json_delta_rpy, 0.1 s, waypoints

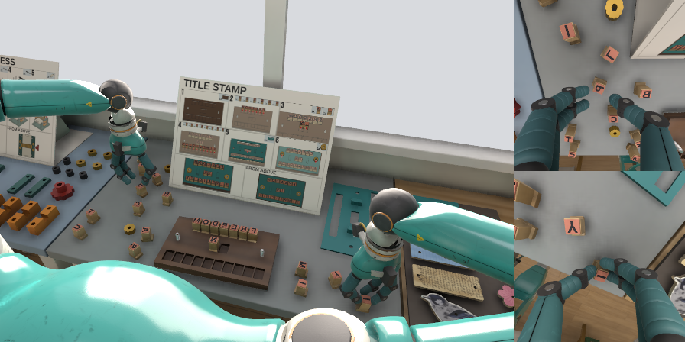R 346 -310 833, 0 0 -100, 51 -86 0, 7, tips 0 -12 144, 12 9 144, -12 16 146. L 523 274 862, 0 0 -100, -6 -100 0, 28, tips 0 23 145, 12 -22 147, -12 -22 147. Base. Camera -77 -196 1451, 76 19 -63, 25 -97 1

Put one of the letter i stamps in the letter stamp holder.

{"right": {"position": {"x": -0.5, "y": -0.5, "z": 1.1}, "rotation": {"roll": -0.2, "pitch": 0.2, "yaw": -0.2}, "grip": 0.00, "thumb": {"thumb_x": 0.0, "thumb_y": 4.7, "thumb_z": -0.8}, "index": {"index_x": 0.0, "index_y": 0.2, "index_z": 0.4}, "middle": {"middle_x": 0.0, "middle_y": -8.1, "middle_z": -2.2}}, "left": {"position": {"x": -1.4, "y": -0.1, "z": 1.4}, "rotation": {"roll": 0.2, "pitch": -0.3, "yaw": -0.3}, "thumb": {"thumb_x": 0.0, "thumb_y": 0.1, "thumb_z": 0.0}, "index": {"index_x": 0.0, "index_y": -0.1, "index_z": -0.1}, "middle": {"middle_x": 0.0, "middle_y": -0.6, "middle_z": 0.0}}, "base": {"forward": 0.1, "left": -0.4, "turn_left": 0.0}}
